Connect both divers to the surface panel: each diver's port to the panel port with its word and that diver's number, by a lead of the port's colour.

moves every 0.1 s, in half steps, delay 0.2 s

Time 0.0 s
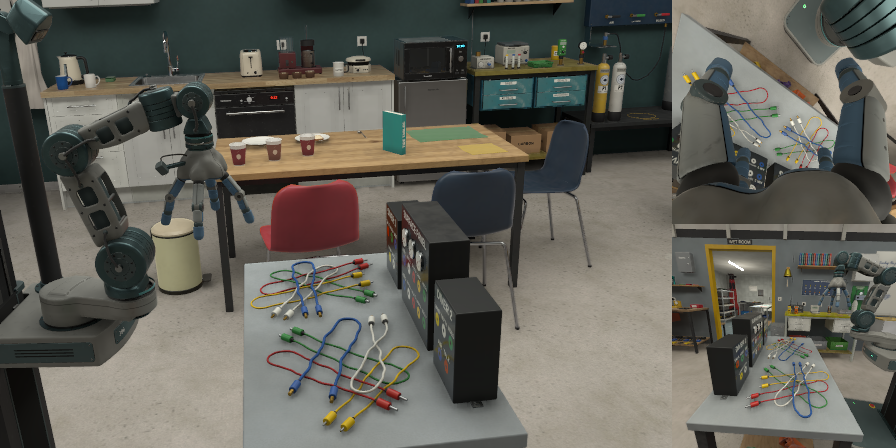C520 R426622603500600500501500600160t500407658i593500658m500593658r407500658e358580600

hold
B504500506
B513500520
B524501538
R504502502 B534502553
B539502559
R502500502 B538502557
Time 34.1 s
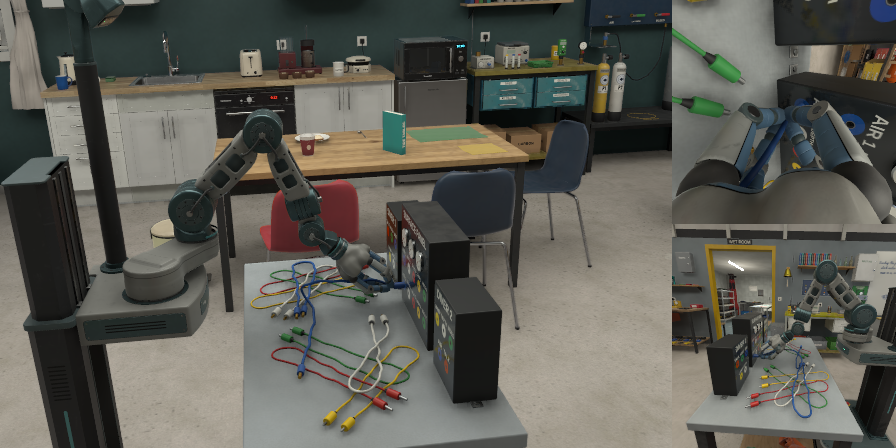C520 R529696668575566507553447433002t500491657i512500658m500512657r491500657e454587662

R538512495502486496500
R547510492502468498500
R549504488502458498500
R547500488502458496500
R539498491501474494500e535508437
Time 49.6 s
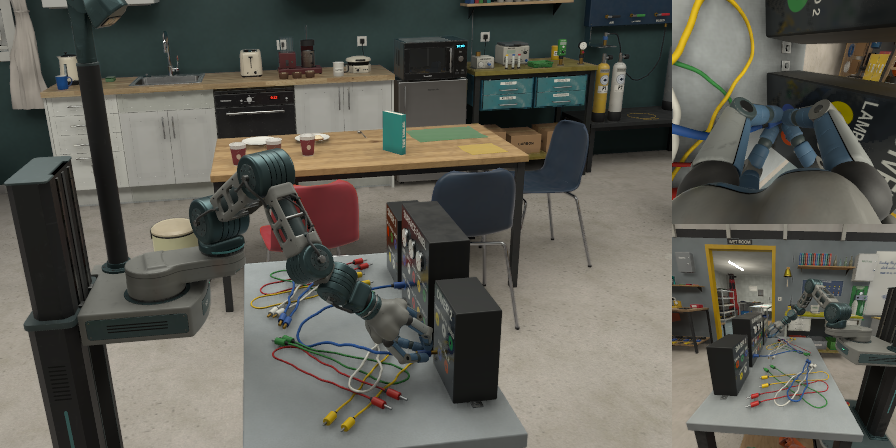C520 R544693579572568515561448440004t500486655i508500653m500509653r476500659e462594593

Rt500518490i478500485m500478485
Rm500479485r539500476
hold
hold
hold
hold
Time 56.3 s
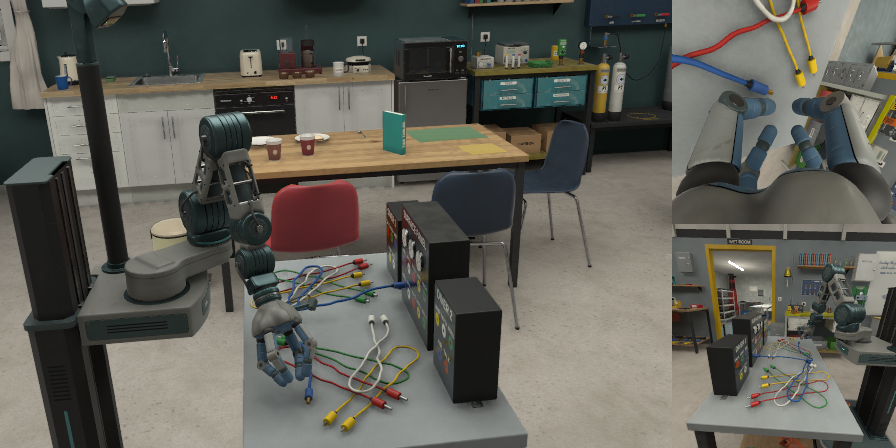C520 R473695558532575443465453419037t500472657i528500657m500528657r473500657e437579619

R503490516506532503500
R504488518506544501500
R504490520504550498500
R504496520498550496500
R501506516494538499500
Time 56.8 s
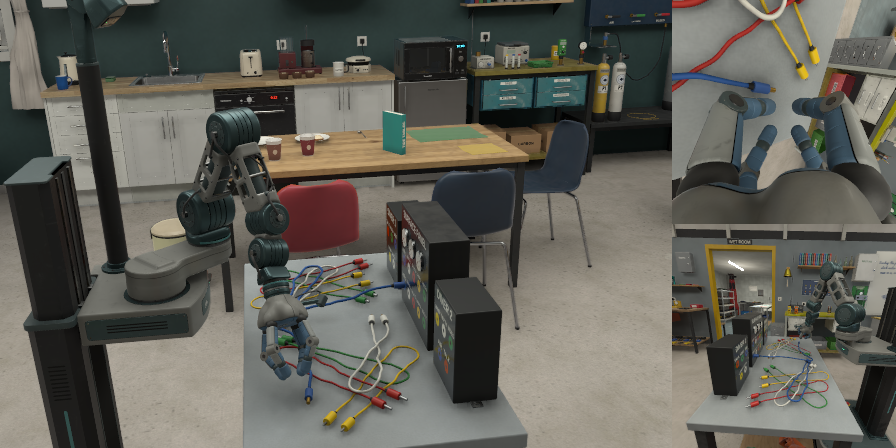C520 R473693561518579441449456426037t500472657i528500657m500528657r473500657e442578626

R501514512492524503500
R501514506494512503500
R500508504
R500502500498500500500
hold
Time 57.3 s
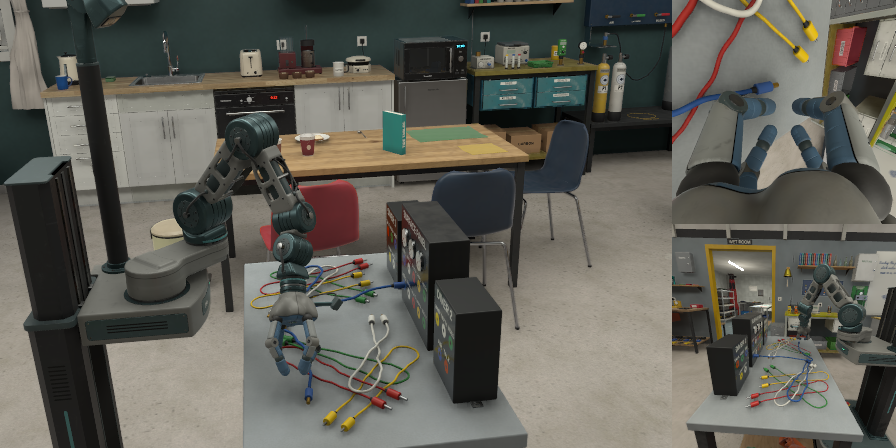C520 R473694564500576435430454446037t500472657i528500657m500528657r473500657e451583631

hold
hold
R514504495492500501500
R529510489484502499500
R537526487478502500500
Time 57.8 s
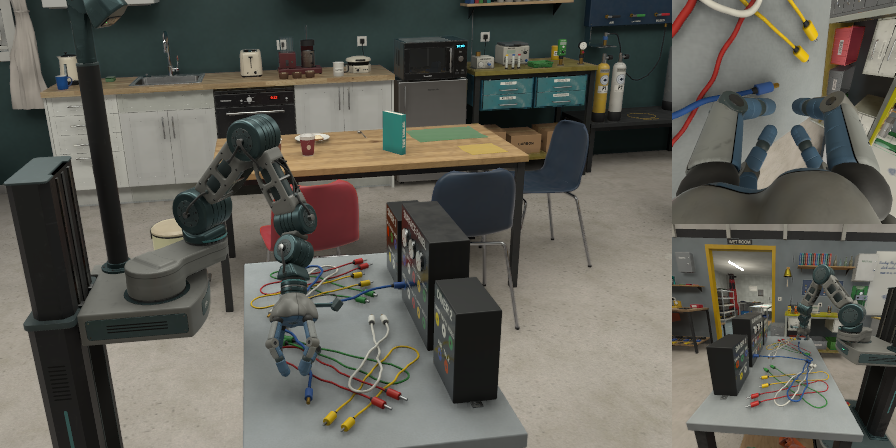C520 R473694564500575434430453447037t500472657i528500657m500528657r473500657e451583632

R531538487478500500500
R519542492
R510536497
R502526498498500500500
R500518500
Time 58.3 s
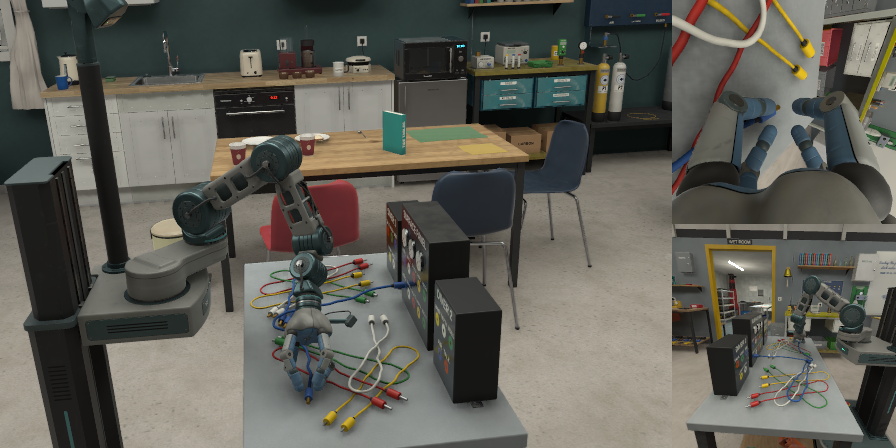C520 R480702561500565424429446454037t500472657i528500657m500528657r473500657e463597632

R500510500
R500506502t500505501i494500500m500494500r506500500
R498506502t500510501i488500500m500488500r511500500
R498508504t500510501i488500500
Rt500500499i497500498m500497498r503500498
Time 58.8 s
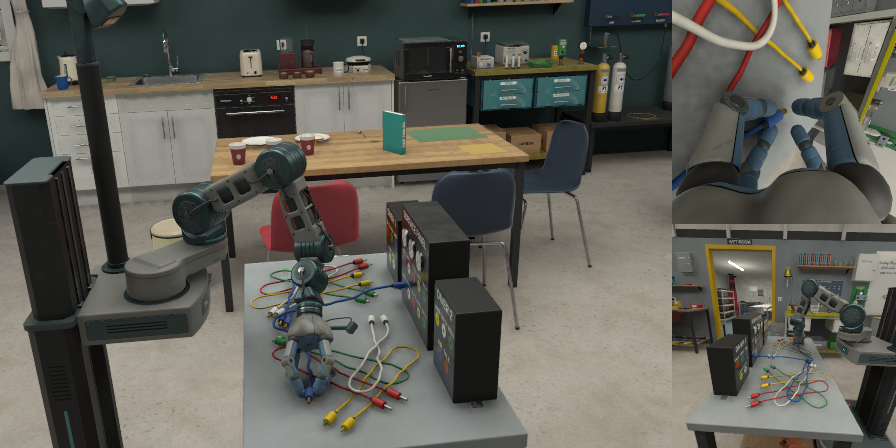C520 R480705561500564423429446455031t500475657i526500658m500526657r476500657e466601632

R498508502t500505495i493500494m500493494r511500493
R498510502t500510492i487500490m500487490r519500488
R498510502i486500491m500486491
hold
Ri494500497m500494497
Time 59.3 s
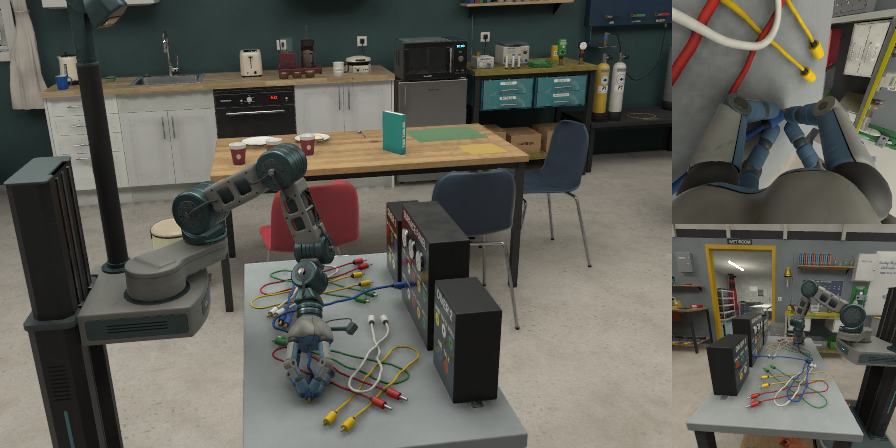C520 R480706562500564423429445455014t500479656i511500651m500511651r479500656e466601632

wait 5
R500492502508500499500t500511495i492500495m500492495r520500489
R500478502514500499500
R506456499522498498500t500509496i495500497m500495497r517500491
R512446503530492499500t500508496i498500498m500498498r515500492
R525444506537478505500t500509496i495500497m500495497r517500491
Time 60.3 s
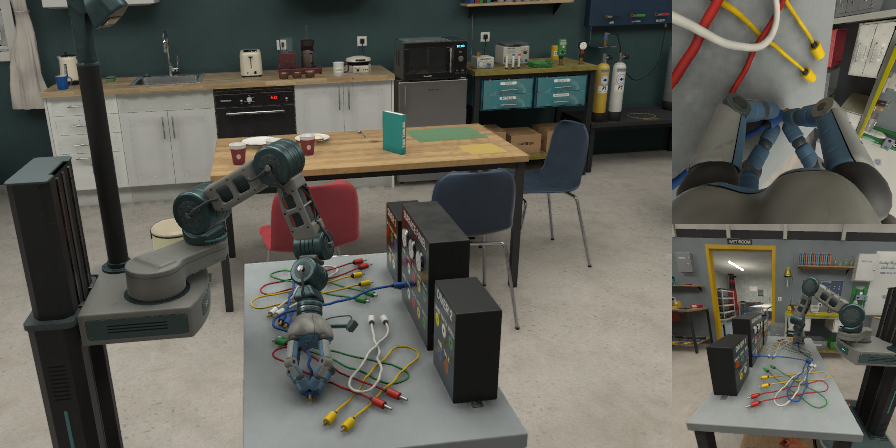C520 R481705562500566425429447453013t500478655i510500651m500510651r479500656e464597631

R535448509539464511500t500511495i493500496m500493496r519500490
R541458510535450515500t500512494i491500495m500492495r520500489
R545468512529438515500i492500495m500492495
R549478512523430514500
R551484514519428508500
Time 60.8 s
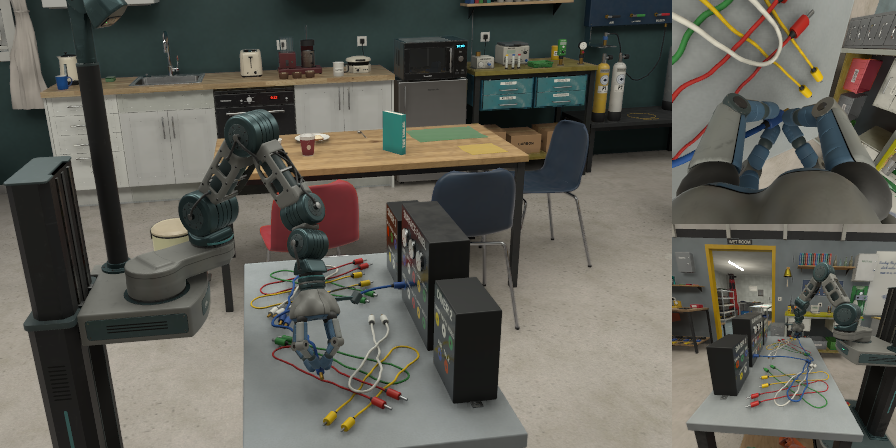C520 R487693564508585448442461428013t500478655i510500651m500510651r479500656e450579627

R551490514514426505500
R551494513510426501500e497504470
R555498513506426495500
R558502517503426490500
R562506515501428484500
